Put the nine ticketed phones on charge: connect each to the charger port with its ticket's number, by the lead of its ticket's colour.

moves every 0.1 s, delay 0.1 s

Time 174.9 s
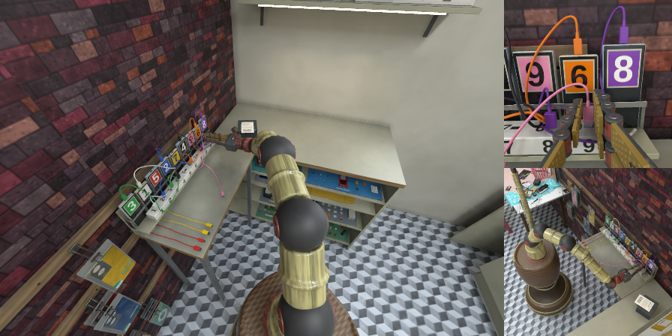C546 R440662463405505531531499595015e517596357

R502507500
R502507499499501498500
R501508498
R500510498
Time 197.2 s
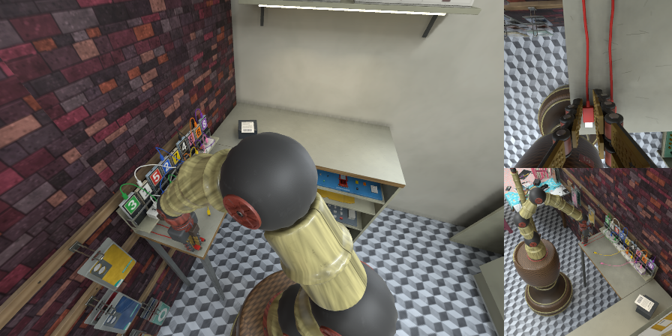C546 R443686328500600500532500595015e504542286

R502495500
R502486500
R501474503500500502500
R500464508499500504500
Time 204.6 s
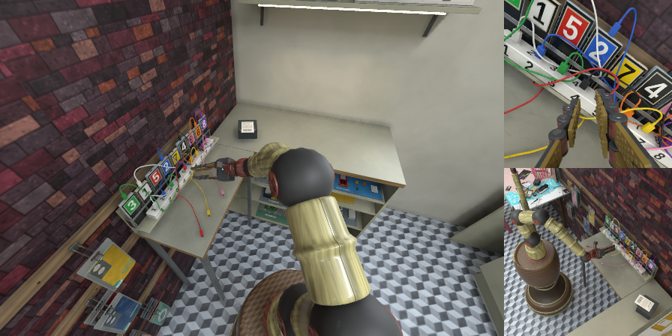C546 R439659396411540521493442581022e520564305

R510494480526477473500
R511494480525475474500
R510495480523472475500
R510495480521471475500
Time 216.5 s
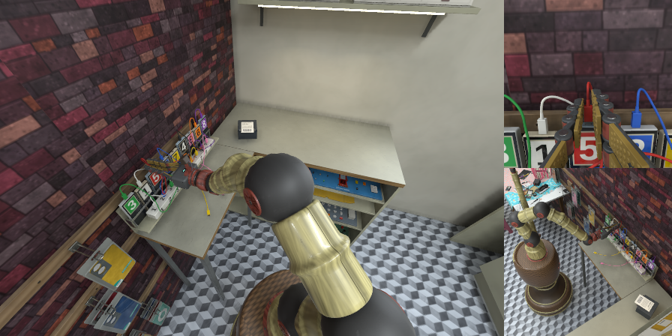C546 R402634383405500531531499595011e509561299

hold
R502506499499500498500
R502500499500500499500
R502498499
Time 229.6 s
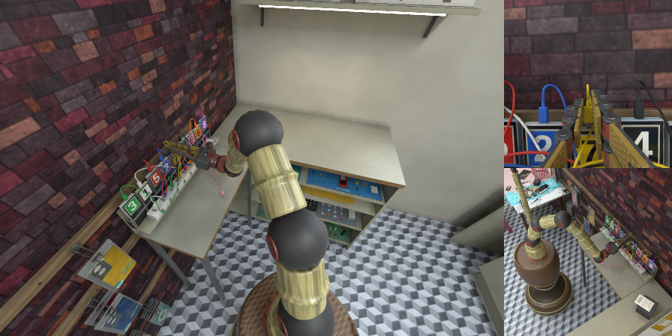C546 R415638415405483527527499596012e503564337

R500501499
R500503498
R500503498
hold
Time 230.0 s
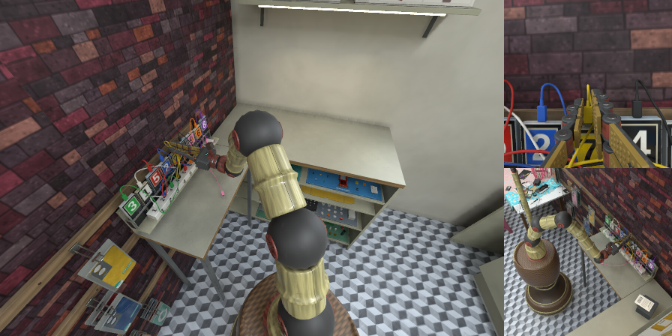C546 R414638415405482527527499596011e502565338

R500502499
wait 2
R500504497499500499500
R500507496
R500508496498499498500
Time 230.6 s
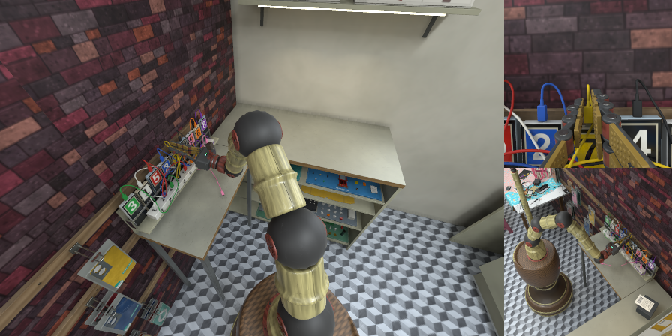C546 R414638415405482527528499596011e502565339

R500509496
R501511497
R501512497498500497500
R501513498
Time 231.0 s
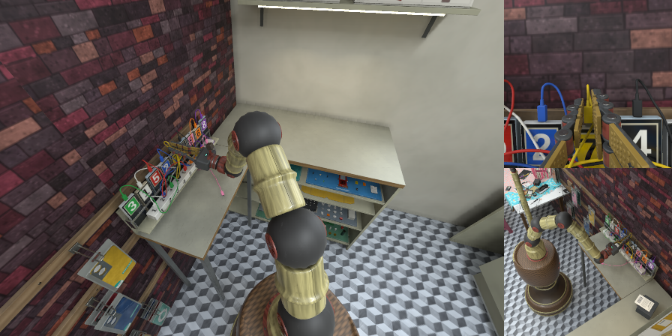C546 R414639415405481526527499596011e501566339

R501514498
R501513498498500497500
hold
R501503498500500499500
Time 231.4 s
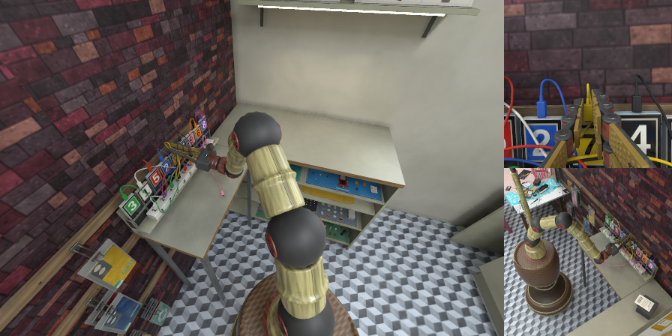C546 R414640415405482527527499596011e501567340

R500498499500500500500
R500496499500500500500
hold
hold
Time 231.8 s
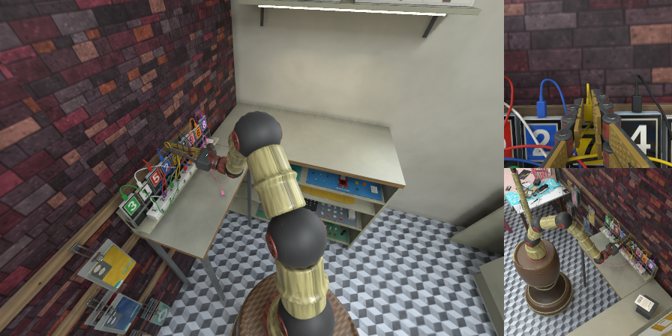C546 R415640415405483527527499596011e502566339

R501496499501500501510
R501496499500500501507
hold
hold
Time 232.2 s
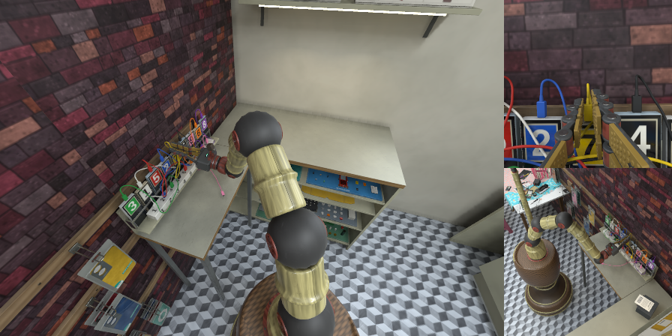C546 R415640414405483527527499596012e503566338

hold
R500500499
R500499499499501497500
R500498499497502493500
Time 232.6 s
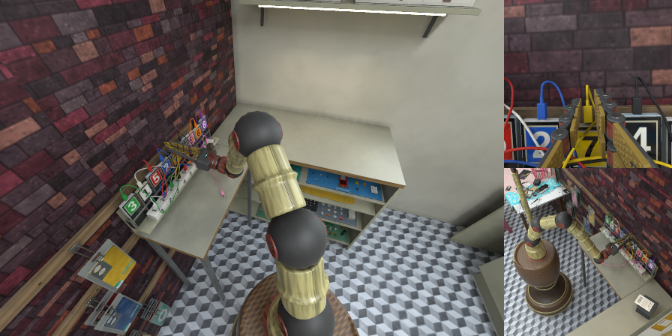C546 R415639415405483527527499596018e502566339

R501495499496503489500
R501495499495504487500
R501495499496503490500
hold
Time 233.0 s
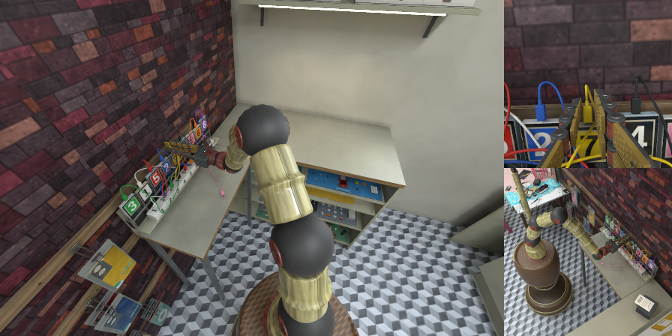C546 R415638415405499532532501595018e504558332

hold
hold
hold
hold
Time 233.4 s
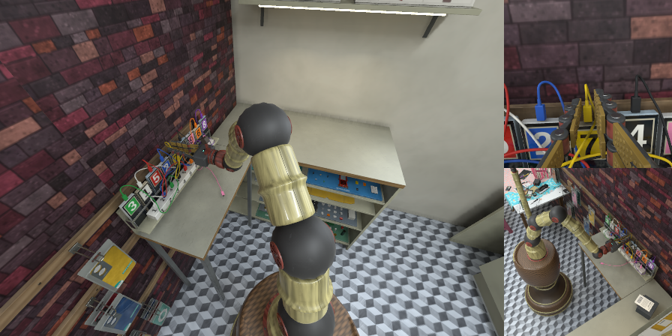C546 R415638415405501532532501595018e505556330

hold
R502498499
hold
hold
hold
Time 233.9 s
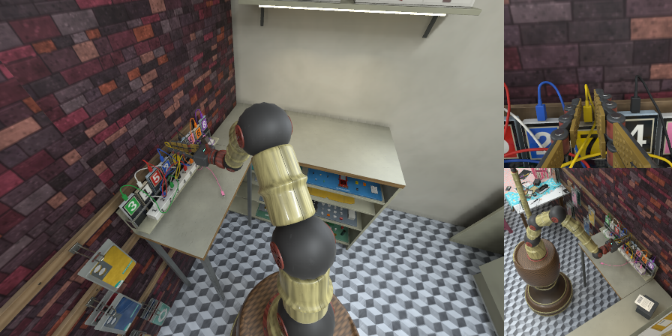C546 R415638415405501532532501595018e505556330

R501498499500500499482
hold
hold
hold
hold
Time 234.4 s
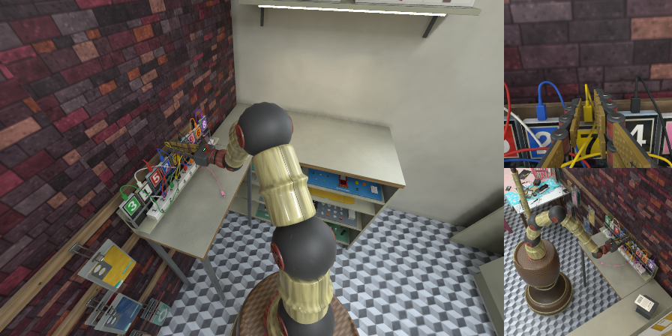C546 R415638414405502532532501595018e505556329

hold
hold
hold
hold
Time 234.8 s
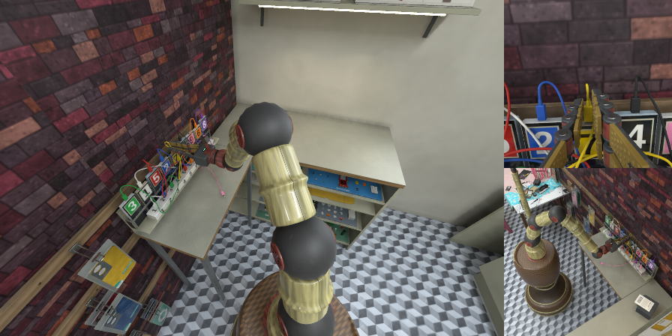C546 R415638415405502532532501595012e505556329

hold
hold
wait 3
R500503499499500496500
R500507499498500493500
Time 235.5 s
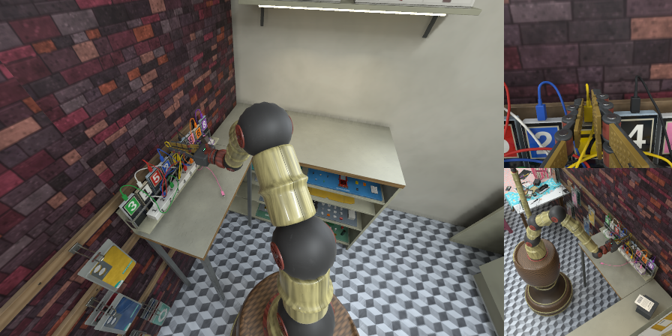C546 R415638414405502532532501595011e505556329

R500510498498501493500
R501512498
R501512498498500497500
R501510498
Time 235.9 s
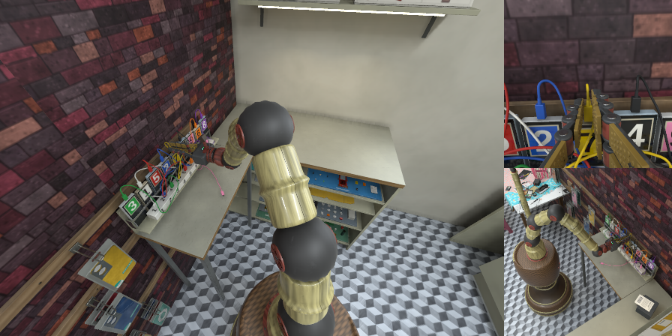C546 R414639415406507533533499594011e505554328

R501505499499500499500
R501500499500500500500
R500498499
hold
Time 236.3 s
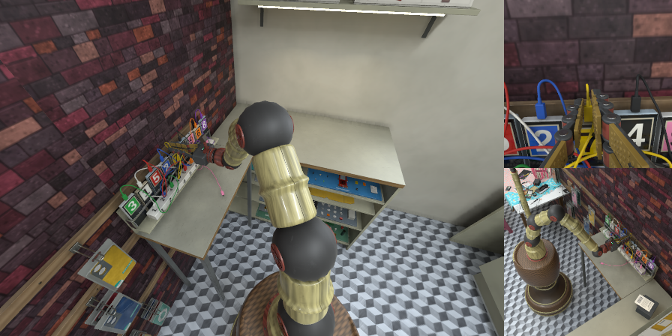C546 R414639415406507532533500595011e505555328

R500498499500500500500
hold
R501498499500500501511
hold
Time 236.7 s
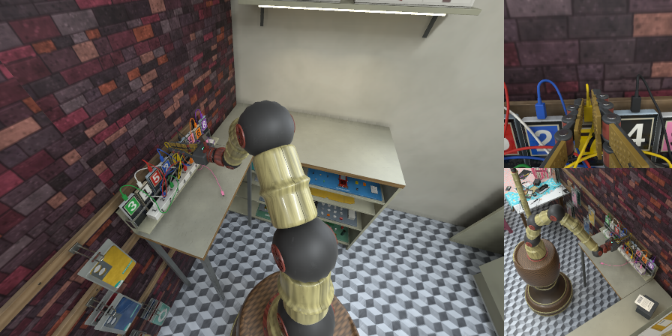C546 R414638415406507532533500595011e506554327

hold
hold
hold
hold
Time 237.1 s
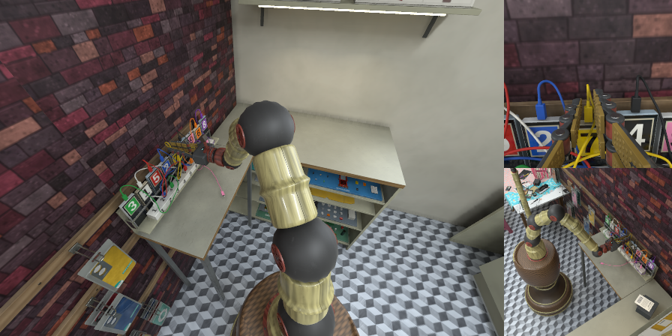C546 R415638414406507533533500595021e506554327

R502499499
R510497497500501500500
R520496493499503499500
R530497489498509494500
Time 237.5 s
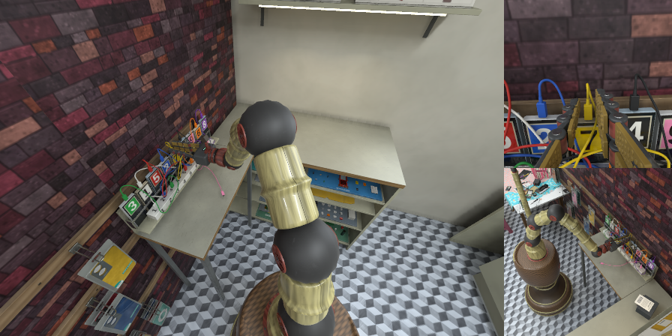C546 R417638414406507534534500594022e507554327

R534502486496514489500
R532509485494518484500
R527516487492520480500
R524519487489520478500
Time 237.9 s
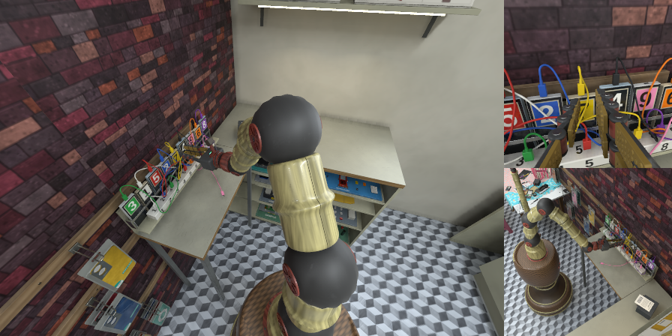C546 R430641409418525551552499585022e512544313

R525520487487520478500
R526519486485519479500
R527519485483518479500
R527519484481517480500
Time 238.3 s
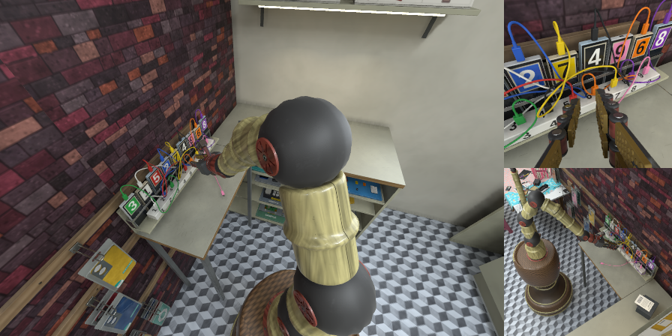C546 R441649404446557562573494568022e515537296

R526518485480517481500
R526518487478516482500
R524518486476515484500
R523518485474514487500
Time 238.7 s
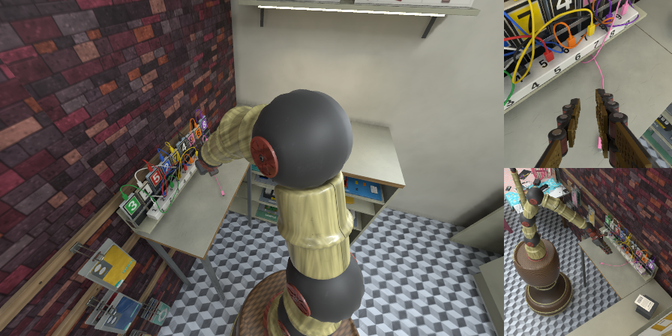C546 R451658397478584549585492552022e513534294

R523516484473514490500
R523515484472513492500
R522515485473512495500
R520515487480509497500
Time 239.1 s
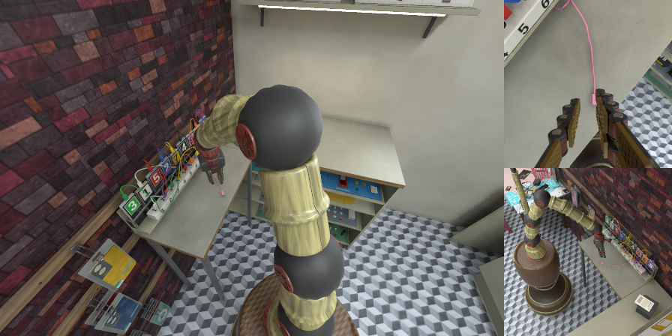C546 R461665391497599516593497537022e508537303

R519513488488506498500
R512507492495503499500
R505501496
hold
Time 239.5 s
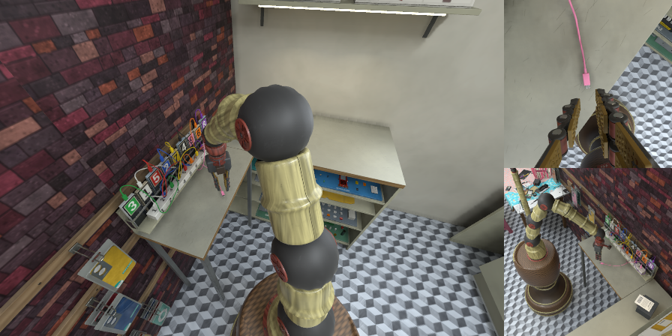C546 R466669386500600500595500530022e507540309

hold
hold
hold
R501498500
R501499501
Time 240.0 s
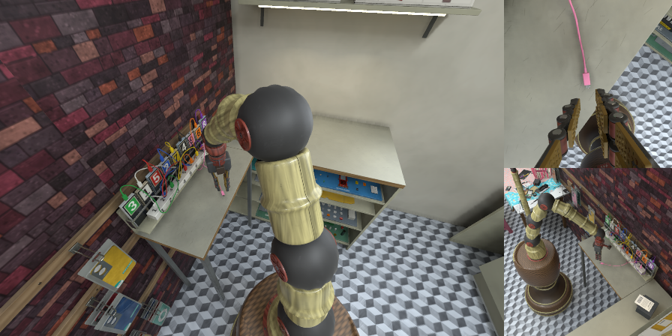C546 R466670386500600500595500530022e507540310

hold
hold
hold
R499504504500500500497
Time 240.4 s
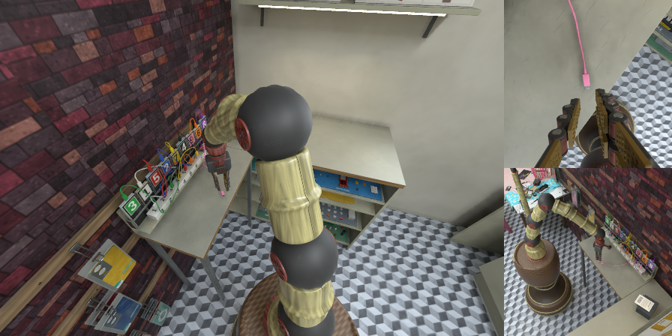C546 R466670387500600500595500530022e507540310

R497511509
R494520515
R493525517
R495527515
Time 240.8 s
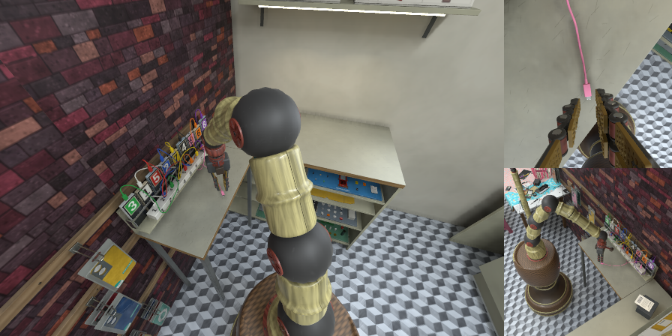C546 R464676392500600500595500530021e504543315

R497526509
R499520504
R500514500
R501506499
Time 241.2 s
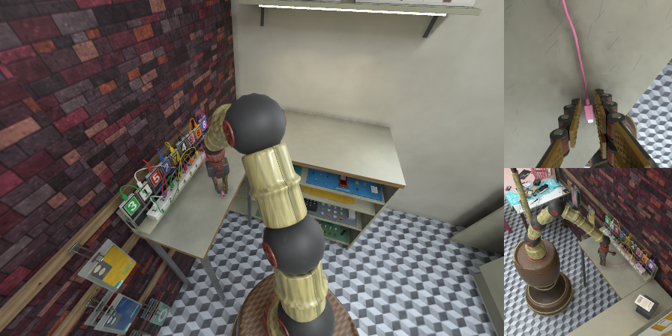C546 R463687395500600500595500530019e501549323

hold
hold
R501501499499500500481
hold
